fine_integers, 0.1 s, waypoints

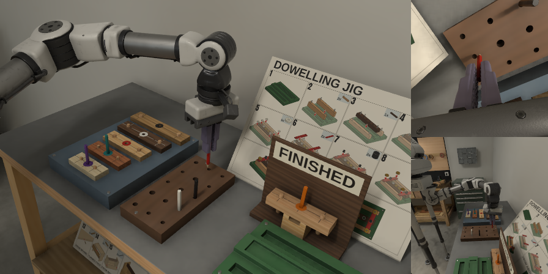R 686 -305 76, 0 0 -100, -93 37 1, 6. Base. Camera 44 -669 571, 73 43 -54, 53 -84 5
68604,-30468,7610,17685,-25950,-84,618,0,0,0

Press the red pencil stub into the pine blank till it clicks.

67963,-27786,8057,17740,-25862,-192,13,4,8,2
